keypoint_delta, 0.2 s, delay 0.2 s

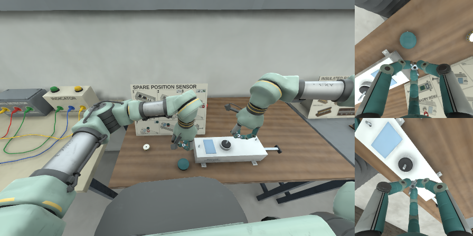R 277 437 316, -1 100 0, 93 1 37, 11, tips 0 -15 146, 10 6 145, -12 7 145. L 30 477 289, 0 100 -1, -100 0 -2, 12, tips 0 15 146, 12 -6 145, -12 -6 145. Base. Head -6 46. Camera 598, 0 72 69, 100 0 0

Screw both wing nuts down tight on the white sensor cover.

R619501529512501501490501497t500509496i494495496m506494496 L580512519515501505491500498t500491496i498506498m503507498 B500500500
